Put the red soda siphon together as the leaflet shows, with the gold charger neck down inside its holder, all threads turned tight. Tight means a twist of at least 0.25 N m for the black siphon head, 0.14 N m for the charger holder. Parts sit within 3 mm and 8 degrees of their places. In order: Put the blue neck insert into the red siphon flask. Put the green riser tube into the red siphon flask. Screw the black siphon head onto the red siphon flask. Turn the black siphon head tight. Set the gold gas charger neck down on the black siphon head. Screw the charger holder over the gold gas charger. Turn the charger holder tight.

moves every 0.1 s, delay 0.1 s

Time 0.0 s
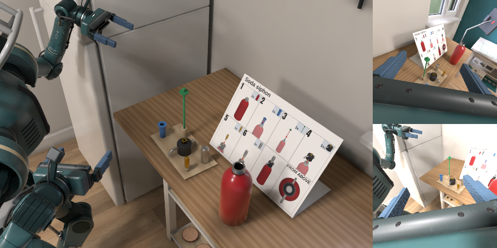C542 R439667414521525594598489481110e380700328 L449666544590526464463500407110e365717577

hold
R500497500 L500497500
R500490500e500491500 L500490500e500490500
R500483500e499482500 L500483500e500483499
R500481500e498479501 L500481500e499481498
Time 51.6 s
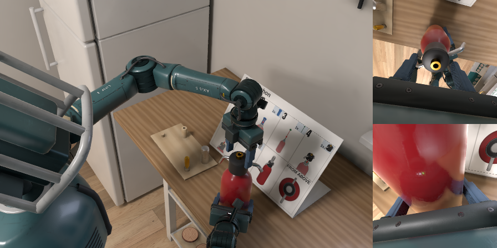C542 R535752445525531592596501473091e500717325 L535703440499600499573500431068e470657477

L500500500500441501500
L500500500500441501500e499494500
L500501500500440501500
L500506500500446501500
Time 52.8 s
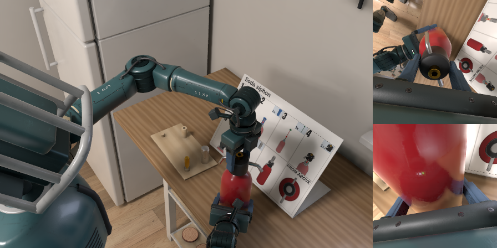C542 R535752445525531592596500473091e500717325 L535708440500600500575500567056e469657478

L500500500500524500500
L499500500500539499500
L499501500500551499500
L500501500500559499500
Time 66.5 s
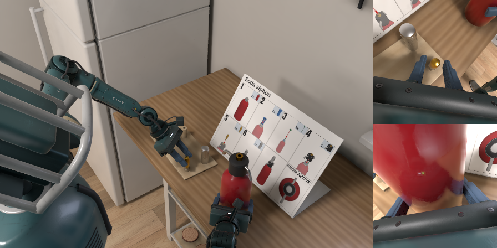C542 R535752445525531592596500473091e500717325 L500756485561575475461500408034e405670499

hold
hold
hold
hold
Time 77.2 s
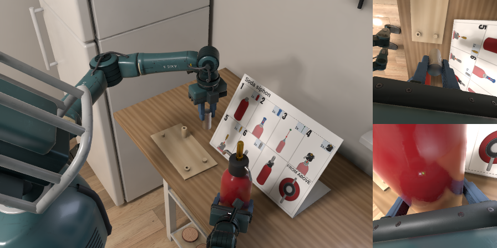C542 R535752445525531592596500473091e500717325 L516705493500600500591500541027e442663495

L501437495500495501500e511471493
L503437492500496500500e512464490
L505440487500495500500e511458486
L507442480500494500500e512453482
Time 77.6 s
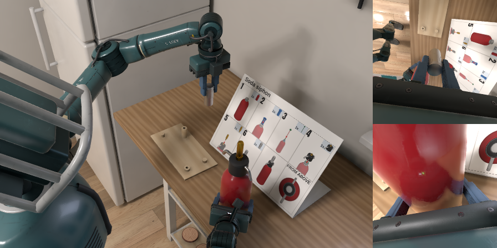C542 R535752445525531592596500473091e500717325 L517678491500600500588500548027e447648491

L511449469500494500500e513453477
L515459459499495500500e514456473
L518472450500495500500e515461470
L520484445500494500500e517471471
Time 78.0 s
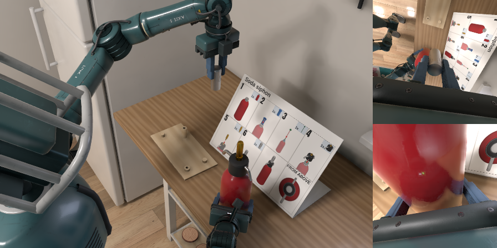C542 R535752445525531592596500473091e499717325 L522658477500600500583500555027e453629480

L520496442500494500500e519484475
L521505442499495500500e523492476
L519516446499495500500
L516526453499495500500
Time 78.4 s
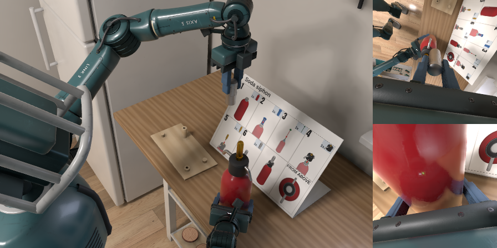C542 R535752445525531592596500473091e499717325 L530657455500600501579500561027e459625472

L511532466499496500500
L507532480500497500500
L504524491
L501514497
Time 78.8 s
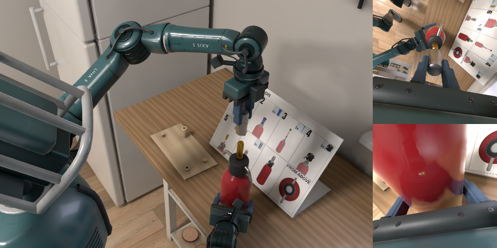C542 R535752445525531592596501473091e499717325 L535671440499600501575500566027e466628468

hold
hold
hold
L500501500
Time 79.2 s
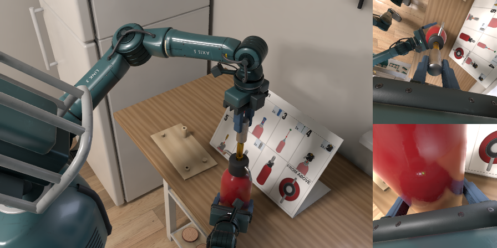C542 R535752445525531592596500473091e499717325 L535673439500600500575500566027e466628469

L500502501
L501504502499500500500
L501506503
L500509502
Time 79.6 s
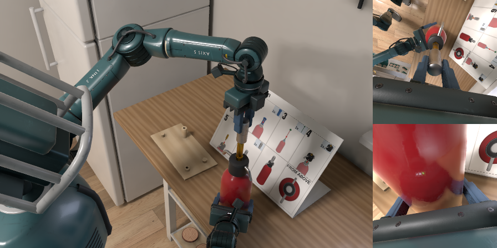C542 R535752445525531592596501473091e499717325 L535675440500600499575501566027e466629469

L499511501
L500515500
L500518500
L500520500
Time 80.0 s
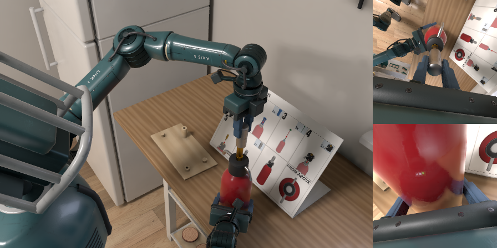C542 R535752445525531592596500473091e499717325 L535680440500600499575501566027e466631470

L500519499
L500514499
L500509499
L499504500
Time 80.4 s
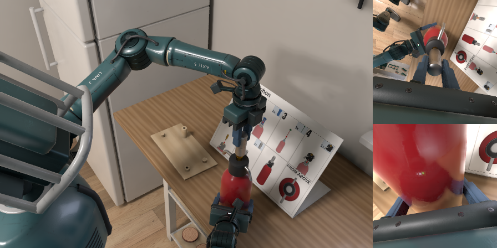C542 R535752445525531592596501473091e499717325 L535687440500600499575501566027e467634472

hold
L500500500
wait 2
L500500500
L500501500
L500504500
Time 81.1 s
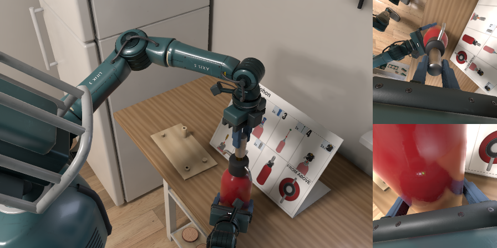C542 R535752445525531592596501473091e499717325 L535688440500600499575501566027e467634472

L500506500
L500506500
L500505500
L500505500
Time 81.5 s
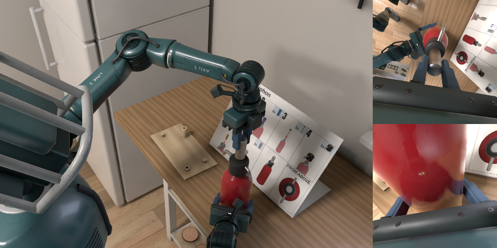C542 R535752445525531592596501473091e500717325 L535690440500600499575501566027e467635473

hold
L500501500
hold
hold
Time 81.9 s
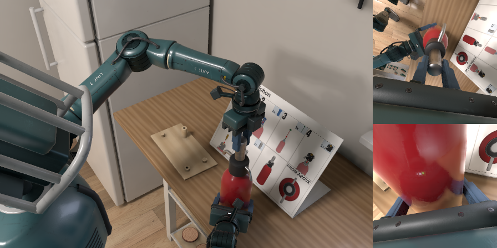C542 R535752445525531592596501473091e500717325 L535691440500600500575500566027e467636473

L500501500500514500500
L500501500500530500500
L500501500500545499500
L500501500500554499500
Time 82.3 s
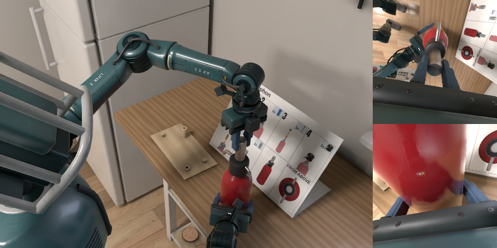C542 R535752445525531592596501473091e500717325 L535691440500600500594500533027e467637473

L500501500500559499500e501505502
L500501500500560498500
L500501500500560498500
L501501500500560498500
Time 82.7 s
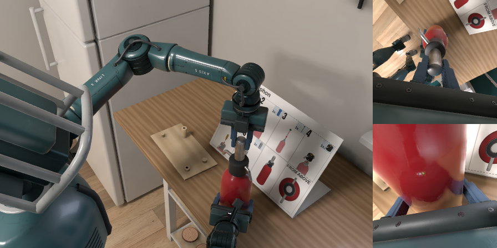C542 R535752445525531592596500473091e499717325 L535691440499600500586501449027e468640474

L501501500500559499500
L501501500499560498500
L500501500499560498500e500504502
L500501500499560498500
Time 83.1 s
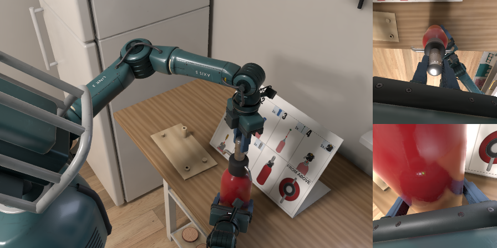C542 R535752445525531592596500473091e499717325 L535691440499600500528501404027e469642474

L500501499499560498500
L501501500499560498500
L500501500499560499500
L500501500499559499500
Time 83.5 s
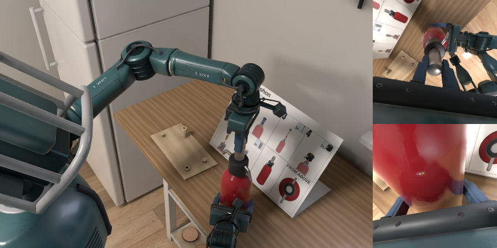C542 R535752445525531592596500473091e499717325 L535691440500600501435500424027e469645475

L500501500499559499500e500502501
L500501500499560499500
L500501500499560499500
L500501500500559499500
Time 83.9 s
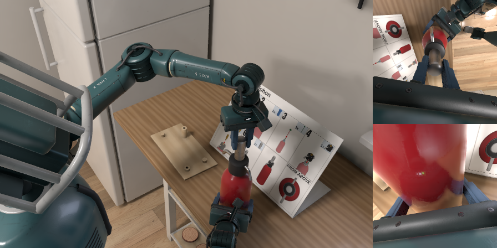C542 R535752445525531592596500473091e499717325 L535691440500600500400500500027e469646475

L500501501500559499500
L500501501500560499500
L500501501499560499500
L500501500499560499500e500503501
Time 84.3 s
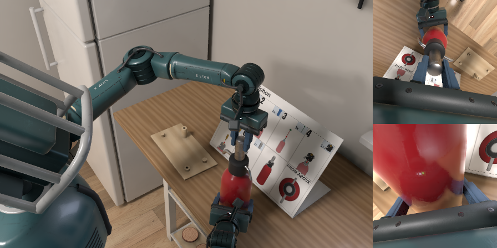C542 R535752445525531592596500473091e500717325 L535691440500600500428500569027e470648476

L500501500500560498500
L501501500500558498500
L501501500499548499500
L501501500499536499500
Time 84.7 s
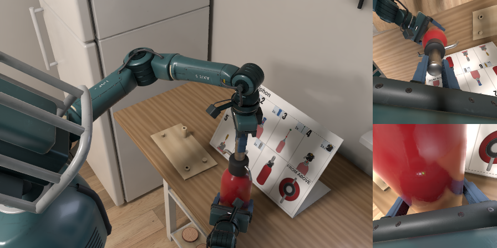C542 R535752445525531592596501473091e500717325 L535691440500600500510500599027e470650476

L501501500499520499500
hold
L500501500499501500500
hold
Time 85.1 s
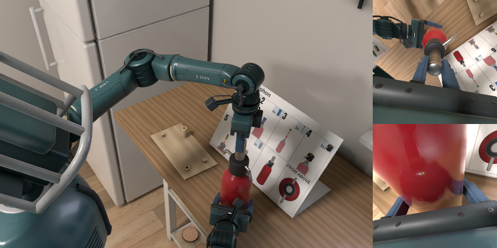C542 R535752445525531592596501473091e500717326 L535691440500600500528500596027e470650476

L500501499499500500511
hold
L500501500499499500500
L500499500
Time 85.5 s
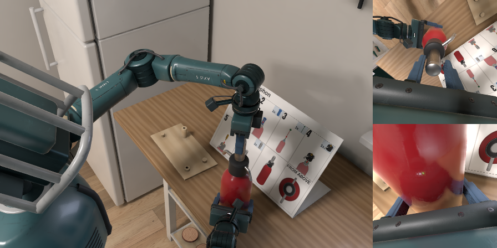C542 R535752445525531592596501473091e499717325 L535692440500600500529500596038e470651476

L500499500500498500500
L500499499500492500500
L500500500500483500500
L500500500500467501500
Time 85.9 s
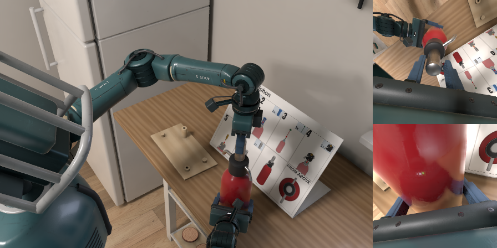C542 R535752445525531592596501473091e499717325 L535691440500600499516501599038e470651476

L500500500500453501500e499494499
L500500499500446501500
L500500500500445501500
L500500500500444501500
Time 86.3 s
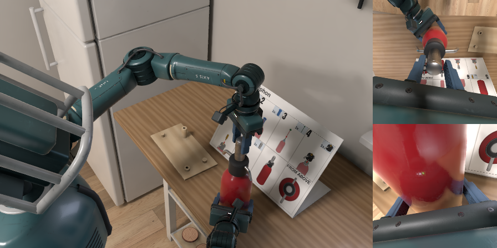C542 R535752445525531592596501473091e499717325 L535691440500600500446500584038e470649476

L500500500500444501500
L500500500500445501500
L500500500500445501500
L500500500500444500500e498493500
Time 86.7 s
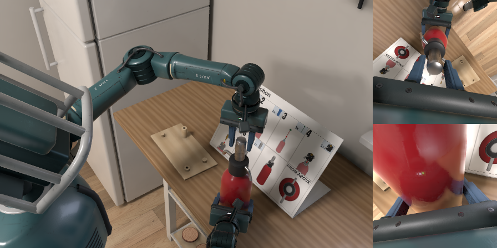C542 R535752445525531592596501473091e499717325 L535691440500600500404500528038e469648476

L500500500500444500500
L500499500499444501500
L500500500499445501500
L500500500500444501500
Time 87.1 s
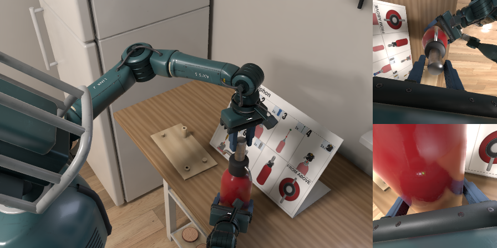C542 R535752445525531592596500473091e499717325 L535691440500600500419500441038e469646476

L500500500500444501500
L500500500500444501500e498493499
L500500500500445501500
L500500499500445501500
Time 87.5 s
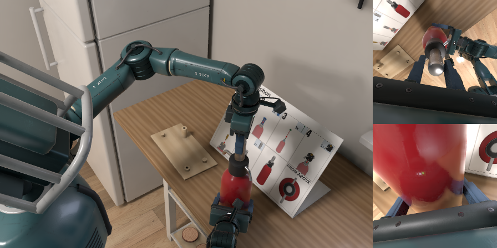C542 R535752445525531592596501473091e499717325 L535692440500600500478500402038e469644475

L500500499499444501500
L500500500500444501500
L499500501500447501500
L500500500500459501500
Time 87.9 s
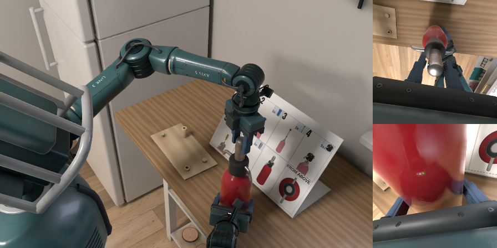C542 R535752445525531592596500473091e499717325 L535692440500600500555500417038e468642475

L500499500500473501500e499494498
L500500500500484500500
L500500500500491500477
hold
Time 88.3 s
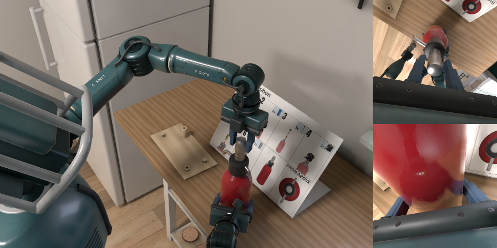C542 R535752445525531592596501473091e499717325 L535692440500600500582500442037e468640474

L500500500500499500500
hold
L500500500500502500500
L500500500500515500500
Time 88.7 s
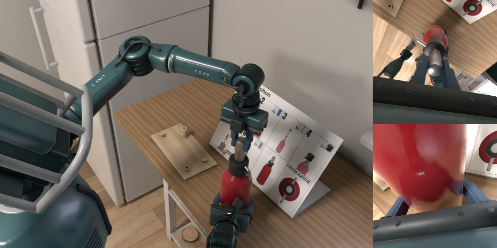C542 R535752445525531592596500473091e499717325 L535691440500600500582500443027e468640474

L500500500500530500500
L499500500500544499500
L499500500500554499500
L500500500500560499500
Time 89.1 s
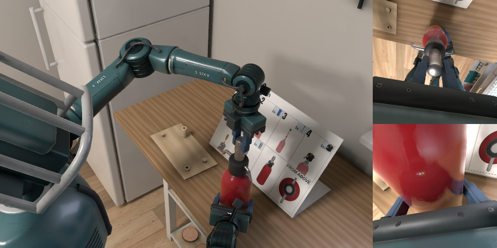C542 R535752445525531592596500473091e499717325 L535691440500600500537500407027e468642475

L500500500500561499500e499504502
L500500500499560499500
L500500500499560499500
L500500500499561499500
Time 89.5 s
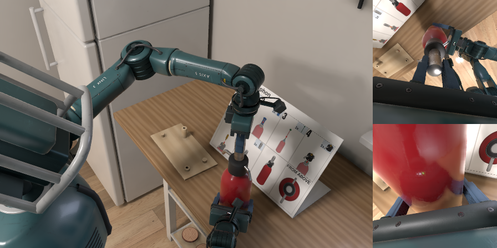C542 R535752445525531592596500473091e499717325 L535692440500600501461501408027e469644475

L500500500499561499500
L500500500499561499500e499503502
L500500500499561499500
L500500500499560499500
